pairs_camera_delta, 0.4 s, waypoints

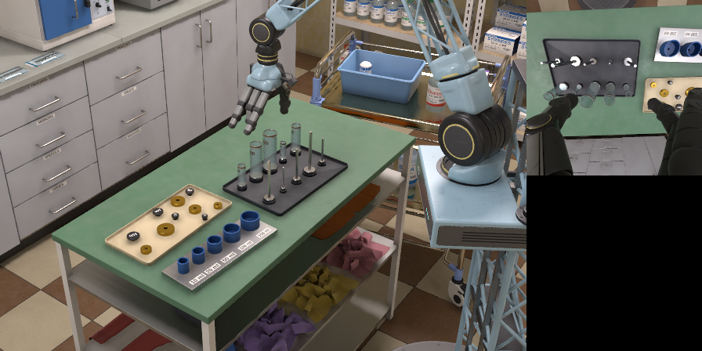R 14 -178 2228, 0 85 53, -67 40 -63, 122, tips 0 -75 176, 30 122 160, 0 70 178, -30 122 160. Camera 1300, 0 -85 -53

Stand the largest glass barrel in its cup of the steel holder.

position x=+4 y=-19 z=+85 rotation rx=+0.5 ry=+24.3 rz=+15.2 grip=-27 thumb thumb_x=+0 thumb_y=+12 thumb_z=-1 index index_x=+0 index_y=+3 index_z=-3 middle middle_x=+0 middle_y=-18 middle_z=+0 ring ring_x=+0 ring_y=+3 ring_z=-3
